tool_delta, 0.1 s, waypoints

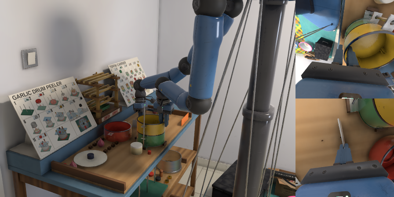R -16 653 1592, 9 97 -21, -39 -16 -91, 2. L 100 570 1389, 7 98 16, -91 0 42, 16. Base. Camera 1480, 1 30 95, 100 -3 0

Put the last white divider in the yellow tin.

R501500498500500500498 L500500498499500499502 B500500500
